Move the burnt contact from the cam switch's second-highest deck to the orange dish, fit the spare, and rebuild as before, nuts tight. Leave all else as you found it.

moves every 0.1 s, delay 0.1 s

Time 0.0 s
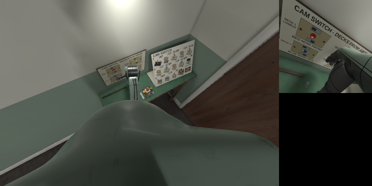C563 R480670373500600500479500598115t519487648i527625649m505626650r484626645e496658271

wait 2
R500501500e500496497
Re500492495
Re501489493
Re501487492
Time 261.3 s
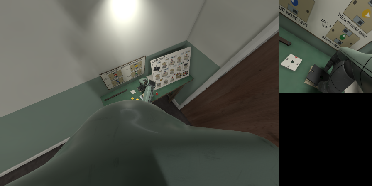C563 R510729385500600501465499594024t519526649i520586650m508552589r487548580e506656276

hold
Rt500499500
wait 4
R500501500
R500503501
R499504501
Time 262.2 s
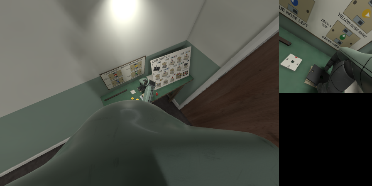C563 R510730385500600501465499594028t519524649i520589650m508552589r487548580e506656276

R499504500500501500500
R500502500
hold
hold
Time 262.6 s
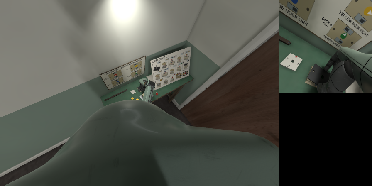C563 R510731386500600501466499594028t519524649i520589650m508552589r487548580e506656276

Rt500502500i500498500
R500501500501499500500t500505500i500495500
Ri500495500
R500500500500500500500t500505500i500494500
Rt500505500i500494500
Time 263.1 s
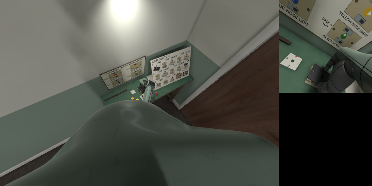C563 R510731386500600502465498594023t519526649i520586650m508552589r487548580e506656276

Rt500505500i501494500
Rt500505500i500499500
Rt500505500i500499499
Rt500505500
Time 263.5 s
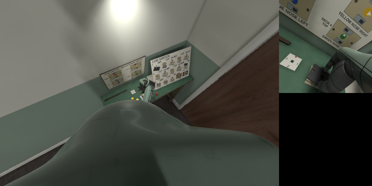C563 R510731386500600502465498594018t519531649i520584651m508552589r487548580e506656276

Rt500506500
Rt500504499i500495499
Rt501507498i501491499m500500497r500500497
R499501500t501509497i501488498m500500496r500500496
R500500500
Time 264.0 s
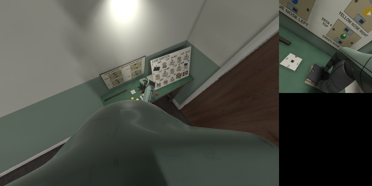C563 R510731386500600502465498594018t519532649i520584650m508552588r487549578e506656276

R500499500m500500496r500500497
R500498500m500500496r500500497
R500497500m500500496r500500497
R500496500m500500496r500501497
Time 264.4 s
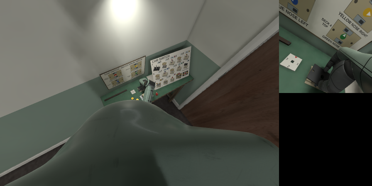C563 R510730386500600502465498594018t519531649i520584650m508552583r487549574e506656276

R500496500m500500496r500501497
R500496500
R500497500m500501497r500501497
R500498500
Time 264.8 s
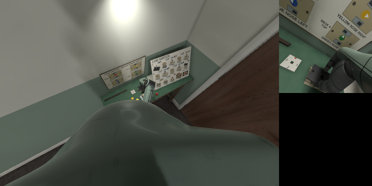C563 R510729386500600502465498594018t519531649i520584650m508553578r487550570e505656276

hold
Rm500501499r500501498
hold
R499499500
R495499498
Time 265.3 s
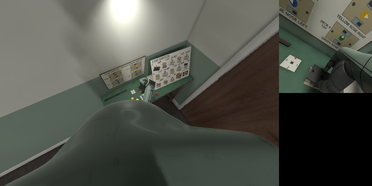C563 R510728386500600502465498594019t519531649i520584650m508554576r487551567e505656276

R491498496
R486498494
R481498492
R476499488500498500500
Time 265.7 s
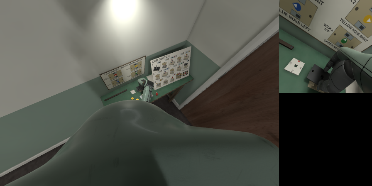C563 R505727384500600502465498594019t519531649i520584650m508554576r487551567e504657273

R473499485500497500500
R472500483500497501500
R472501483500496501500
R472501483500496500500
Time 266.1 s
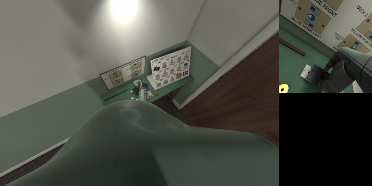C563 R493727377500600502461498592019t519531649i520584650m508554576r487551567e501659266

R472501483500496500500
R472501483500496501500
R472501483499496501500
R472500483499497501500
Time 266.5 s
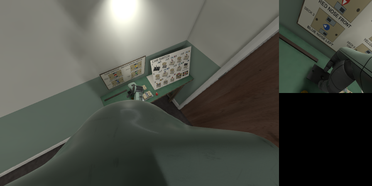C563 R480728370500600502456498590019t519531649i520584650m508554576r487551567e498660259

R474501484500497500500
R478501487500497500500
R482503488500497501500
R488505493500498501500
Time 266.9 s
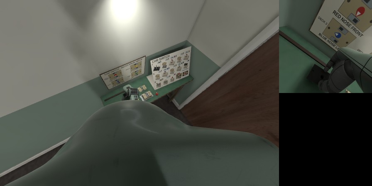C563 R469728363500600502452499588019t519531649i520584650m508554576r487551567e498661253

R493507496
R497509498
R500509499
R500507500
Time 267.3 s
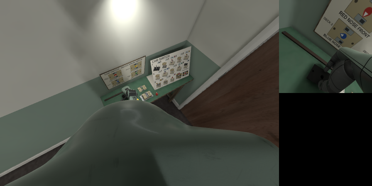C563 R466732361499600501451498587019t519531649i520584650m508554576r487551567e497661252

R500505501
R500503500
hold
hold
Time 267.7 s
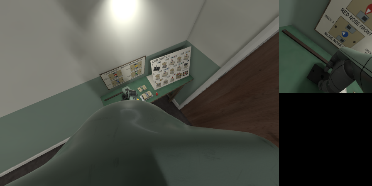C563 R466734361499600501451498587019t519531649i520584650m508554576r487551567e497661253

Rt501508498i501491498m500499501r500500501
Rt500497500i500501500m500499506r500499506
Rt500485500i500512500m500500507r500498510
Rt500482500i500516500m500498508r500499508
Rt500484500m500500503r500499506
Rt500493500m500500506r500499504
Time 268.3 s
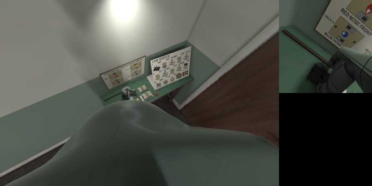C563 R466734361499600502451498587035t519519649i520594651m508553583r487549576e497661253

Rm500500505
hold
hold
R500499500
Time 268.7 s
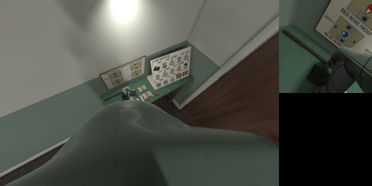C563 R466734361499600502451498587045t519512649i520599650m508552589r487548580e497661253

R500495500
R500488500
R505483503
R512483507
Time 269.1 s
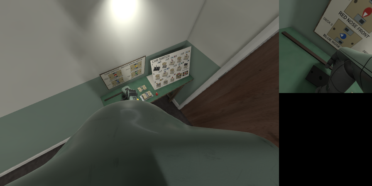C563 R466730361499600502451498587045t519512649i520599650m508552589r487548580e497661252

R522488512
R532495519
R539498523
R542499524
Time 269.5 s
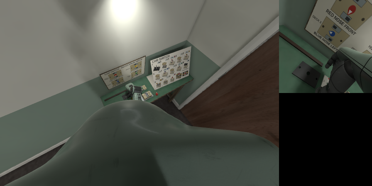C563 R478726368499600502451498587045t519512649i520599650m508552589r487548580e498661256

R543499524500501499500
R543499524
R541499523
R539499523500501500500
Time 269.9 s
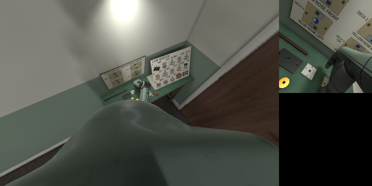C563 R497725379499600502451498587045t519512649i520599650m508552589r487548580e502659268

R533501519
R523502513
R512502507
R504500502
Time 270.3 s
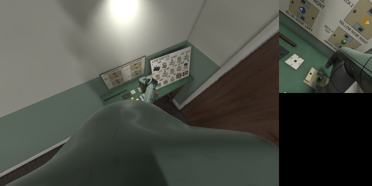C563 R510726386498600501452498588045t519512649i520599650m508552589r487548580e507655278

hold
hold
hold
R499507500
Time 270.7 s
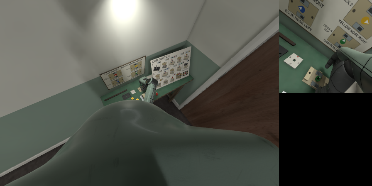C563 R511726386499600502452498588045t519512649i520599650m508552589r487548580e508655279

R497513499
R497516499
R498515499
R499511500
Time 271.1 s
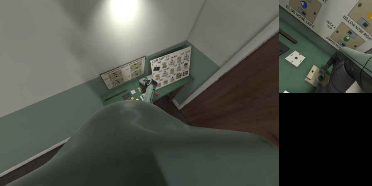C563 R510732386499600501452498588045t519512649i520599650m508552589r487548580e508655280

R500507500
R500503500
hold
hold
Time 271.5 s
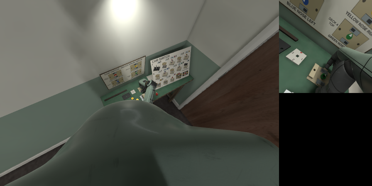C563 R509734386499600502452498588045t519512649i520599650m508552589r487548580e508655280

Rt500502500i500499500
R500501500500499500500t500505500i500496500
hold
Rt500505500i500496500
Rt500504500i500495500
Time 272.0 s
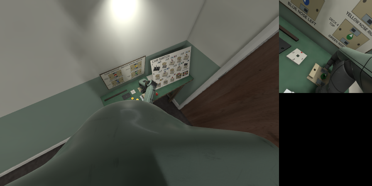C563 R509734386499600501451498587040t519515649i520596650m508552589r487548580e508655281

Rt500504500i500495500
Rt500505500i500495500
Rt500502500i500498500
Rt500507499i500493499m500500498r500500498
Rt501512499i501489498m500500496r500500496
R500500500t501514498i502487498
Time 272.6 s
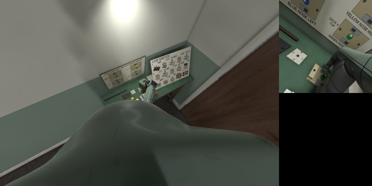C563 R509734386499600501451499587037t519516649i520592650m508552589r487548579e508654281

R500495500t501515498i502487498m500500496r500500496
R500490500500499500500m500500496r500500497
R500487500500497500500i501487498m500500496r500500497
R501486499500495500500m500500496r500501497
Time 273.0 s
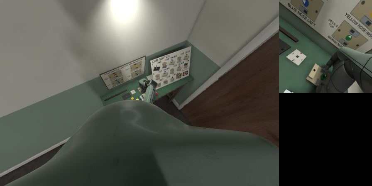C563 R509732385499600501451498587035t519517649i520591650m508552584r487548574e508655280

R501483498500493500500
R501480498500491500500m500500496r500501497
R502480497500490500500
R502481497500490500500m500501497r500501497
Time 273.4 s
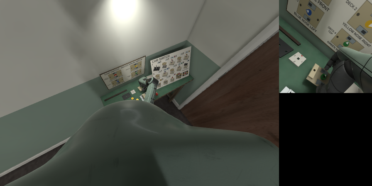C563 R510725385499600502442498581036t519517649i520591650m508552579r487550571e508655280

R502483496499490500500
R503486495499491500500
R503488494499491501500m500501499r499501499
R503489493500491501500
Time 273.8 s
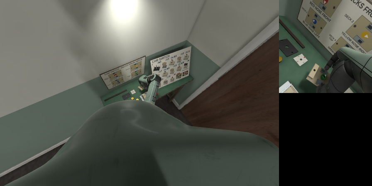C563 R511717383499600502430498572036t519517649i520591650m508553576r487551568e510654282

R503490493500491500500
R503492493499492500500
R504493493499492500500
R504493493500492500500
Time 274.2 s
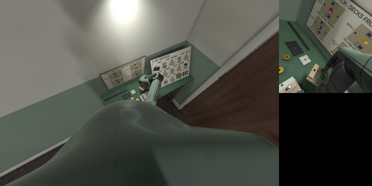C563 R512713380499600502421498562036t519517649i520591650m508554575r486551567e511653283

R504494493500492500500
R503494493499493500500
R502495494499494500500
R502497496499496500500
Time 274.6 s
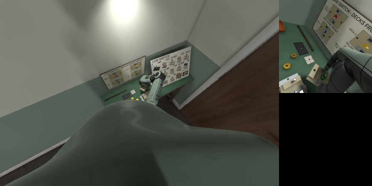C563 R514710376499600501414498552036t519517649i520591650m508554575r486551567e513653284

R501499498500498500500
hold
R500499500
R500499500499500500500
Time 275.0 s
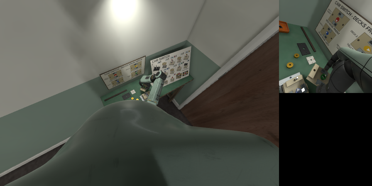C563 R514709375499600501412498548036t519517649i520591650m508554575r486551567e513652284

hold
R501500500
R502500496
R504500491
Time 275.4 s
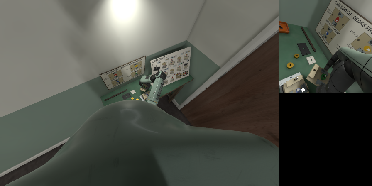C563 R514709375499600500412499548036t519517649i520591650m508554575r486551567e513652285

R507500486
R508500482
R509500482
R510501482
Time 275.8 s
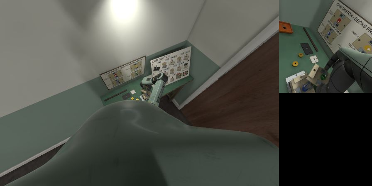C563 R517709369499600501412498548036t519517649i520591650m508554575r486551567e513654280

R508502484
R507502487500500500500
R504505492
R502507497
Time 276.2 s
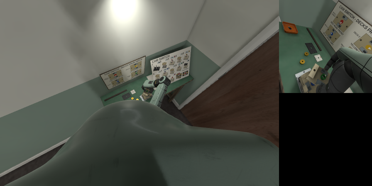C563 R521710362498600501412498548036t519517649i520591650m508554575r486551567e513656275

R500507499
R500505500
hold
hold
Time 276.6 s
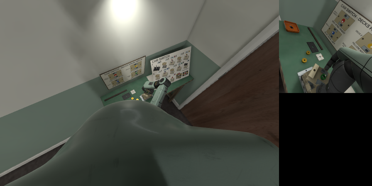C563 R521713361498600501412498548036t519517649i520591650m508554575r486551567e513656274

hold
hold
R499501500
R499502499
R500502499
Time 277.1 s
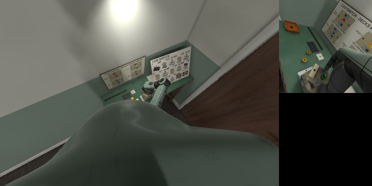C563 R521713362499600501412498548036t519517649i520591650m508554575r486551567e513656274

R500502500
hold
R500500500
hold
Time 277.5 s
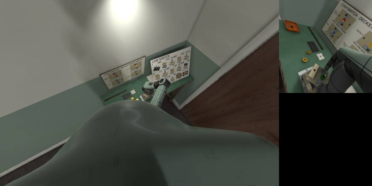C563 R521714361499600501412498548036t519517649i520591650m508554575r486551567e513656274

hold
R500501500500501500500
R500502500500502500500
R500502500500504500500
R500501500500507500500
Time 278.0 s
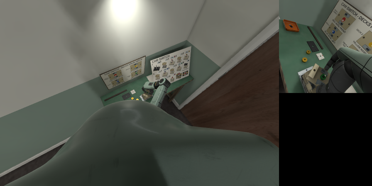C563 R521714361499600501413498549036t519517649i520591650m508554575r486551567e512656274

R500500500500511500500
R500499500500514500500
R500499500501516500500
R500500500501516500500
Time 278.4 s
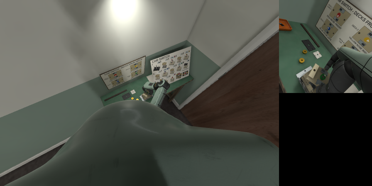C563 R521715362498600501422498563036t519517649i520591650m508554575r486551567e510658269

R500501500500516500500
R500500500500515500500
R500500500500513499500
R500500500500511499500
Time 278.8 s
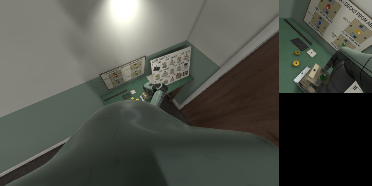C563 R521715362499600501440498580036t519517649i520591650m508554575r486551567e507659263

R500500500500508500500
R500499500501505500500
R500501500
hold
